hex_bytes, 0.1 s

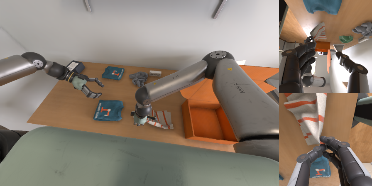R -4 635 187, -10 99 5, -12 4 -99, 0, tips 0 -7 146, 23 -4 145, 0 9 149, -23 -3 145. L -249 483 331, 76 64 -9, 12 0 99, 51, tips 0 35 145, 23 -34 147, 0 -34 147, -23 -34 146. Base. Head 7 57. Camera 1565, 0 84 54, 100 0 0

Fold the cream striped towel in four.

8297B67317F479F80CFFF8008008008008008008008008008008008007FD801803800800800977800800800800800800800800800800800800800800800800800
